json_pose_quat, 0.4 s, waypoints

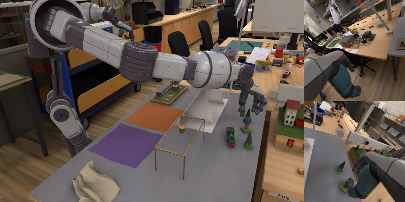R 732 -663 960, 0 0 -100, 100 -5 0, 56, tips 22 20 153, 33 96 155, 9 96 154. L 522 403 1128, 0 0 -100, -100 0 0, 35, tips 21 -20 153, 21 -96 155, 9 -54 93. Base. Camera -97 -1350 1506, 38 82 -44, 90 -44 -3
{"right": {"position": [0.732, -0.663, 0.960], "rotation": [0.002, -0.725, -0.688, 0.000], "gripper": 0.056, "thumb": [0.022, 0.020, 0.153], "index": [0.033, 0.096, 0.155], "middle": [0.009, 0.096, 0.154]}, "left": {"position": [0.522, 0.403, 1.128], "rotation": [0.001, -0.708, 0.707, 0.002], "gripper": 0.035, "thumb": [0.021, -0.020, 0.153], "index": [0.021, -0.096, 0.155], "middle": [0.009, -0.054, 0.093]}, "base": [0.000, 0.000, 0.000]}

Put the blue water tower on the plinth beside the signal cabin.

{"right": {"position": [0.732, -0.665, 0.944], "gripper": 0.054, "middle": [0.010, 0.095, 0.154]}, "left": {"index": [0.022, -0.096, 0.155], "middle": [0.009, -0.055, 0.092]}}
